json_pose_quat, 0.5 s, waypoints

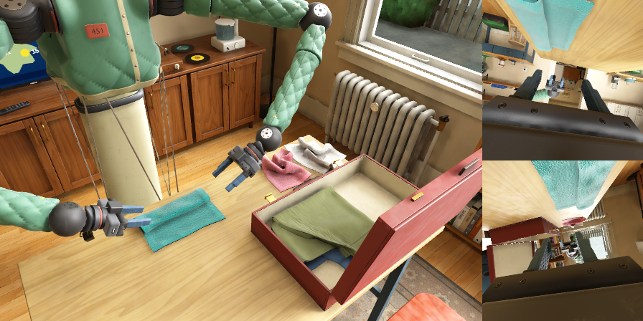R 569 -137 156, 0 88 -47, -100 0 0, 46. L 568 141 155, 0 -88 -47, 100 -1 0, 75. Base. Camera 1314 -294 939, -64 44 -63, 56 83 1
{"right": {"position": [0.569, -0.137, 0.156], "rotation": [0.362, -0.606, 0.608, 0.364], "gripper": 0.046}, "left": {"position": [0.568, 0.141, 0.155], "rotation": [0.363, 0.609, 0.605, -0.363], "gripper": 0.075}, "base": [0.000, 0.000, 0.000]}

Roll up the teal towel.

{"right": {"position": [0.567, -0.131, 0.139]}, "left": {"position": [0.566, 0.134, 0.138], "rotation": [0.362, 0.608, 0.605, -0.364], "gripper": 0.070}}
